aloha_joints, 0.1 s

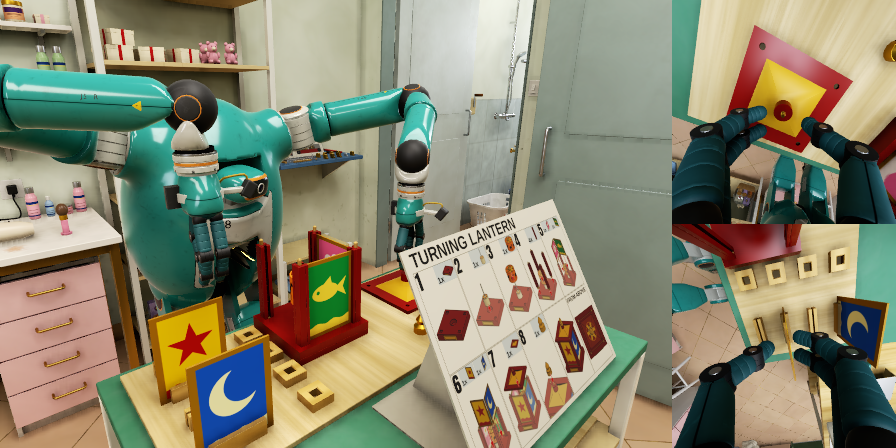R joints 105 71 -80 112 104 -86 71, 430 -194 205, 1 0 -100, 99 -13 1, 20, tips 0 -19 146, 12 18 146, -12 18 147. L joints 98 80 -95 116 -85 70 -14, 414 281 92, 0 0 -100, 37 -93 0, 38, tips 0 28 145, 12 -27 147, -12 -27 146. Torso joints 470. Base. Camera 1000 -415 459, -74 61 -30, 64 77 -1
[1.708, 1.400, -1.663, 2.031, -1.487, 1.215, -0.237, 0.30, 0.000, 0.028, 0.145, 0.012, -0.027, 0.147, -0.012, -0.027, 0.146, 1.834, 1.230, -1.399, 1.958, 1.822, -1.497, 1.247, 0.16, 0.000, -0.019, 0.146, 0.012, 0.018, 0.146, -0.012, 0.018, 0.147, 0.470, 0.000, 0.000, 0.000]

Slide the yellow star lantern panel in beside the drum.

[1.708, 1.401, -1.663, 2.031, -1.487, 1.215, -0.238, 0.30, 0.000, 0.028, 0.146, 0.012, -0.027, 0.147, -0.012, -0.027, 0.146, 1.782, 1.266, -1.404, 1.962, 1.793, -1.482, 1.081, 0.16, 0.000, -0.019, 0.146, 0.012, 0.018, 0.146, -0.012, 0.018, 0.146, 0.470, 0.000, 0.000, 0.000]
